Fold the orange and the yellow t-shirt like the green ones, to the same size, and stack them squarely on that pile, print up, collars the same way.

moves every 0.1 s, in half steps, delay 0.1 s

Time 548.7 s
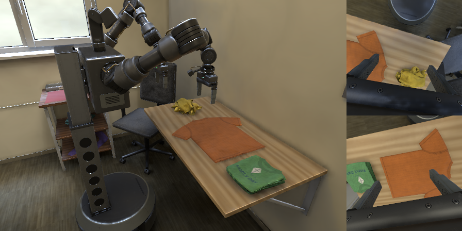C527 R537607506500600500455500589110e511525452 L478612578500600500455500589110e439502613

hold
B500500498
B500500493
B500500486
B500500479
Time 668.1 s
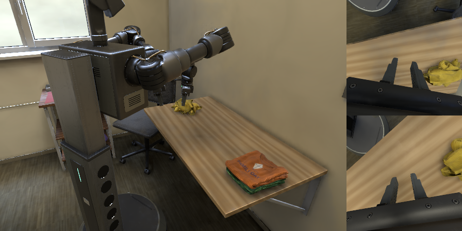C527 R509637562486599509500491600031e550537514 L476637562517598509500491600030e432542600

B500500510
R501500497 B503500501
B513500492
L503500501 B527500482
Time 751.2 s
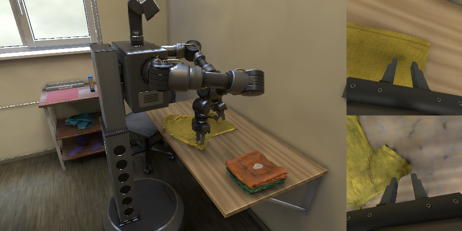C527 R532669501500600500544500410032e580575472 L574663562534593515544499410032e526563595

L522508491e501520489
L534512487498500501500e500534487
L543514482499500503500e500544475
L544516481e500546466
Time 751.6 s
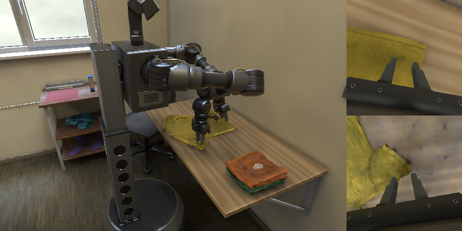C527 R532669501500600500544500410032e579575472 L580665559533593515544499410036e526569591

L546516481498500501500
L546516481498498501500
L546516481e494538443
L538512481498500501500e494546449
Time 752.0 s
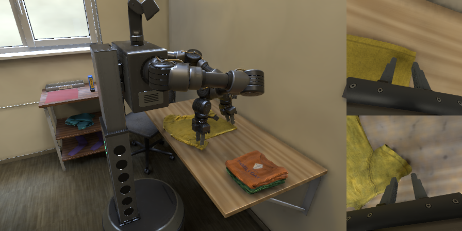C527 R532669501500600500544500410032e579575472 L590669555532594514545498411036e526577581

L526510489e493540465
L514506498500500500500e494524481
hold
hold
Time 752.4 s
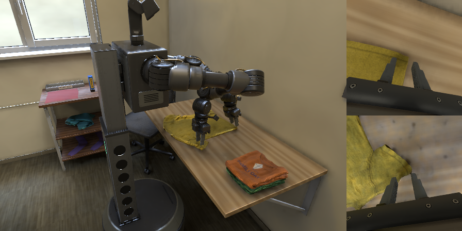C527 R532669501500600500544500410032e579575472 L593670554531594514545498411036e525582576

hold
hold
hold
Le496518508
Le494530508
